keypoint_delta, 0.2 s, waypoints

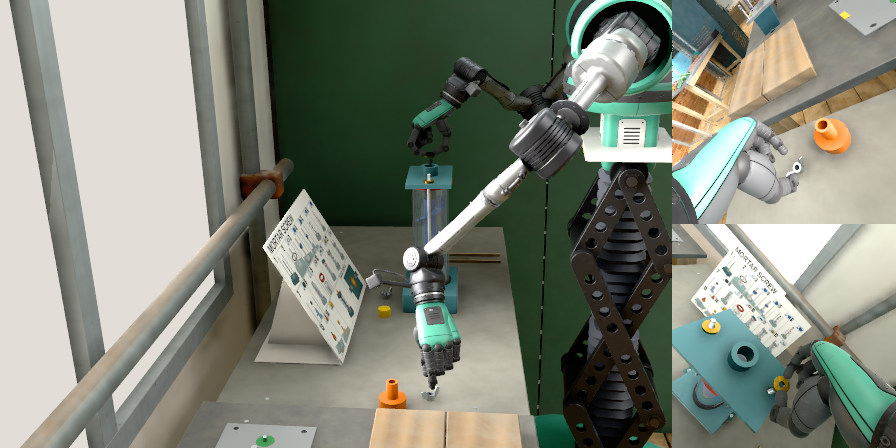R 205 449 1821, 0 100 0, -99 0 -10, 9, tips 18 30 106, 18 63 108, 6 45 62, -10 43 56, -22 42 51. L 141 745 1286, 0 100 0, -12 0 99, 17, tips 15 -24 124, 15 -70 125, 6 -43 74, -10 -40 66, -21 -39 60. Base. Camera 795, -2 32 95, 100 5 0

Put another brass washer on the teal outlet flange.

R500501503491500493509500495t500504498i501494497m500500500r500500500l501499501 L500500500t500500500i500500500m500500500r500500500l500500499 B500500500
